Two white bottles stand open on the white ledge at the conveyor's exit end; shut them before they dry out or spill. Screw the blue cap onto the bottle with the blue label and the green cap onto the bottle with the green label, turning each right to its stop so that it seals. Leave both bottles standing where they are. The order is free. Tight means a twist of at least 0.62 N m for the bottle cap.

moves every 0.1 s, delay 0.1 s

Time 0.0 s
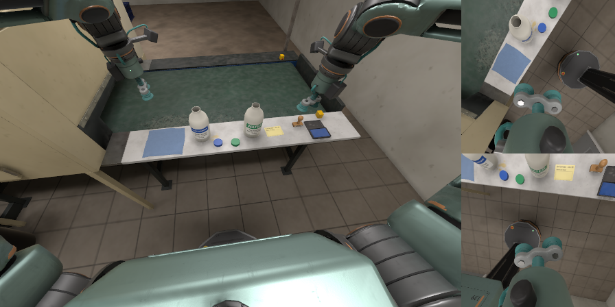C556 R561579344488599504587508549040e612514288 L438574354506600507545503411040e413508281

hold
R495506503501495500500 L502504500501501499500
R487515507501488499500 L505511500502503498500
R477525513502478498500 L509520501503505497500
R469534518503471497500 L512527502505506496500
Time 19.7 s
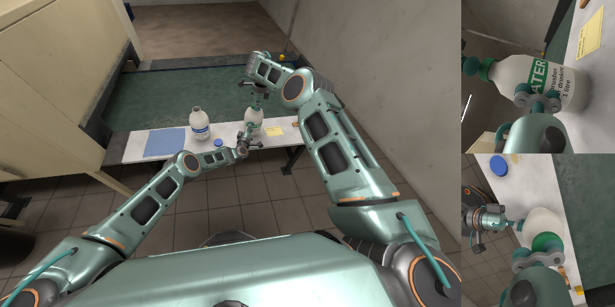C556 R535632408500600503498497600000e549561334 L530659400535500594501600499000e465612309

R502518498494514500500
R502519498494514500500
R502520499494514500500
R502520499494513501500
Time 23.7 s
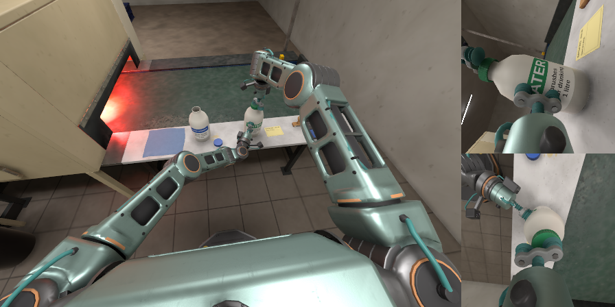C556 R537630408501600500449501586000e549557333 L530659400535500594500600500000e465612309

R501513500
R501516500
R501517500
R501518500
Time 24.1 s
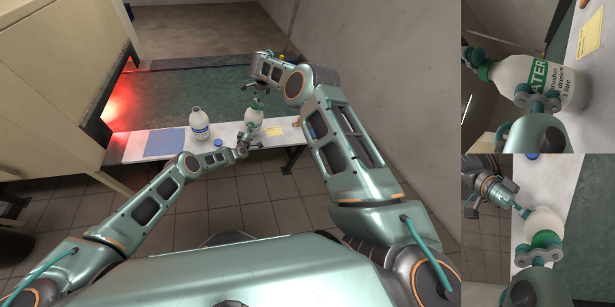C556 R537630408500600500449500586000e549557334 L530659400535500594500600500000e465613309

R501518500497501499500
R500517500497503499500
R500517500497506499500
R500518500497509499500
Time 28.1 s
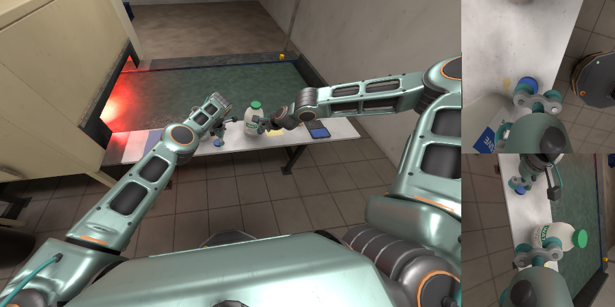C556 R535631374466576555479437575040e610547317 L488665382504600506515505401040e467588315

R499501499503499501500 L492500498495499502500
L495501498497499501500
hold
hold
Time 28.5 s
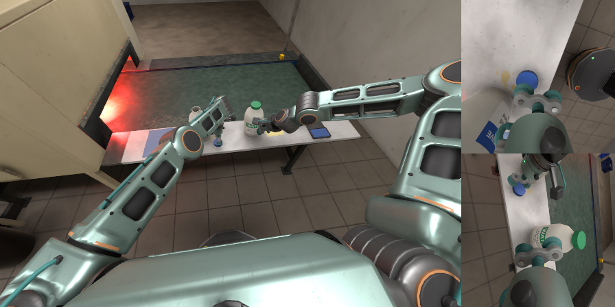C556 R535632374465574557479434572040e611549317 L486665382502600499517499401040e469588314

hold
hold
hold
R499499499
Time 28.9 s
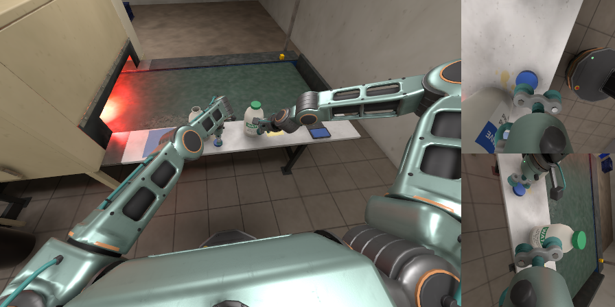C556 R535632373464574557479434572040e611549317 L486665382502600499517499401040e469588314

L500500500
hold
hold
L498510500e497503501
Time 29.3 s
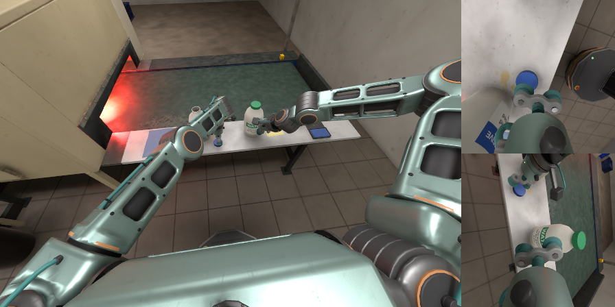C556 R535631373464574557479434572040e611549317 L486665382502600499517499401040e469589314

L496520499e494507501
L496523499e494508501
L497520500e494507500
L499514500e498506500
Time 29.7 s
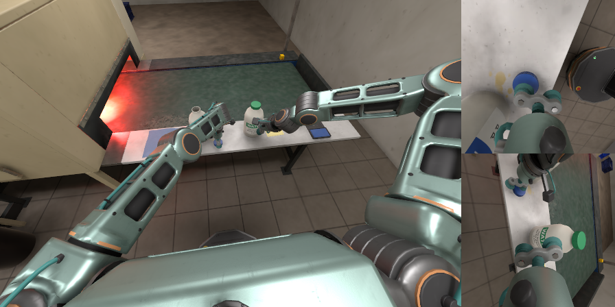C557 R535632373464574557479434572040e611549317 L485673382502600499517499401040e467591314

L500510500500500500460e499504500
L500506500
L500505500
hold
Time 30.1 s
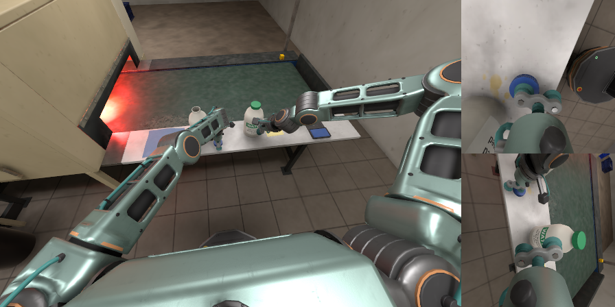C556 R535631373464574557479434572040e611549317 L484676382502600499517499401000e467593314

L500501500
hold
hold
hold
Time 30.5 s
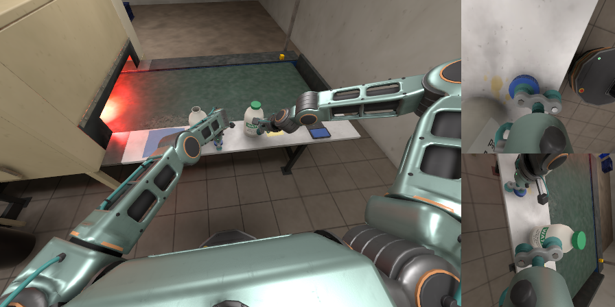C556 R535631373464574557479434572040e611549317 L485677382501600501517501401000e467593314

hold
hold
hold
L499499496
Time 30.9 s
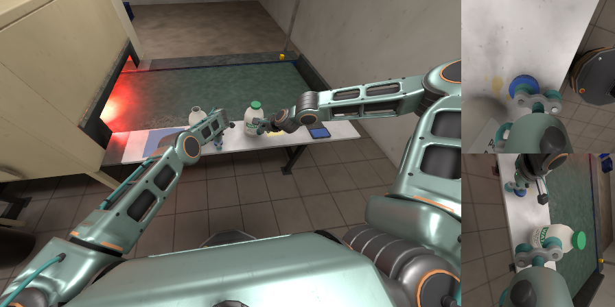C556 R535631373464574557479434572040e611549317 L485677382501600502517502401000e467593314

L498498494
hold
hold
hold
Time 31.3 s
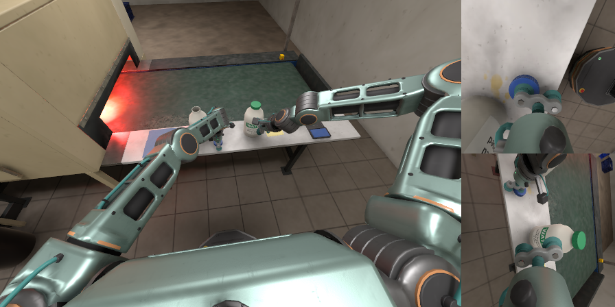C556 R535631373464574557479434572040e611549317 L484677382501600502517502401000e465592314

hold
L499488497
L499475497
L498461498
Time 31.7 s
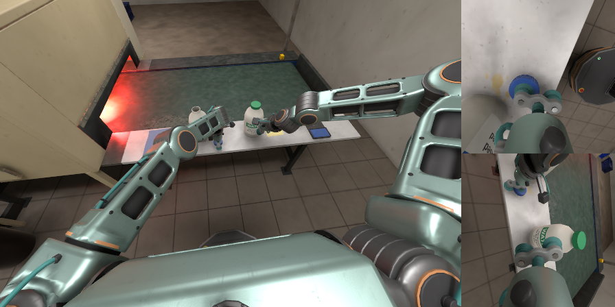C557 R535632373464574557479434572040e611549316 L484674382501600502517502401000e465590315

R498501500501500500500 L498453497497498499500
R488504500505499502500 L496448497497494500500
R476508501510499504500 L494448497496490500500
R462513502515498505500 L493449497496488499500
